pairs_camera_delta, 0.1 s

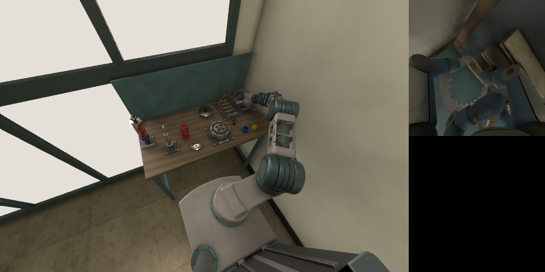R 302 -291 1070, -24 -26 94, -91 39 -12, 81, tips 0 -50 157, 22 0 158, 0 51 158, 24 0 98. Base. Camera 751, 0 -59 -81

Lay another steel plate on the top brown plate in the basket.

position x=-1 y=-2 z=-3 rotation rx=-0.1 ry=+0.0 rz=+0.1 grip=-15 thumb thumb_x=+0 thumb_y=+10 thumb_z=-2 index index_x=+0 index_y=+0 index_z=+0 middle middle_x=+0 middle_y=-13 middle_z=-2 ring ring_x=+0 ring_y=+0 ring_z=+1 | base forward=+0 left=+0 turn_left=+0.0
